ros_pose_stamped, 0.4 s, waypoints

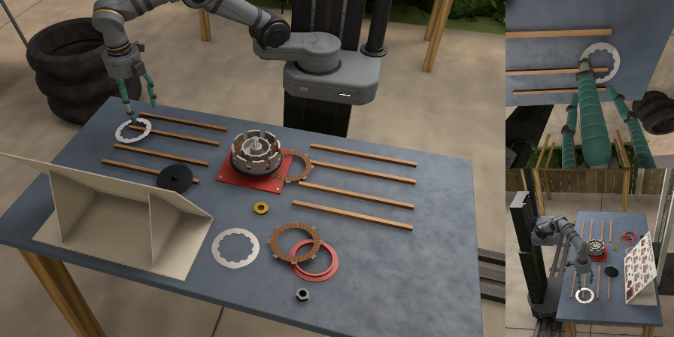R 375 -495 92, -3 4 -100, 63 -77 -5, 82. Base. Camera 1309 148 893, -68 -21 -70, -27 96 -2
pose: {position: {x: 0.3750, y: -0.4947, z: 0.0920}, orientation: {x: -0.941, y: -0.337, z: 0.005, w: 0.025}}
gripper: {position: 0.0823}
base: {forward: 0.0000, left: 0.0000, turn_left: 0.000}

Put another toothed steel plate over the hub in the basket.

pose: {position: {x: 0.3807, y: -0.5155, z: 0.0658}, orientation: {x: -0.992, y: -0.122, z: 0.016, w: 0.041}}
gripper: {position: 0.1276}
base: {forward: 0.0000, left: 0.0003, turn_left: 0.000}
